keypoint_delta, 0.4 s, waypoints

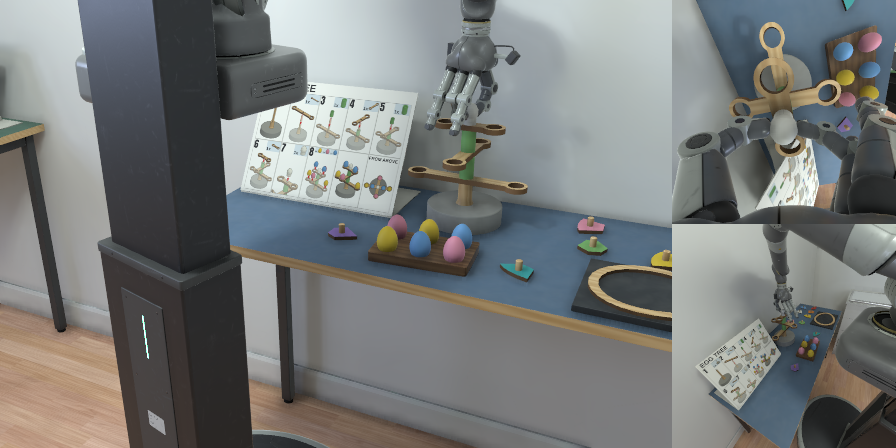R 288 420 1566, -1 100 -1, -69 -1 -73, 27, tips 0 -27 157, 30 101 174, 0 24 159, -30 104 173. Base. Camera 668, 0 39 92, 100 1 0

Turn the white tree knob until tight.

R500501500491500488509500512t500512494i500495502m500481490r500496501 B500500500
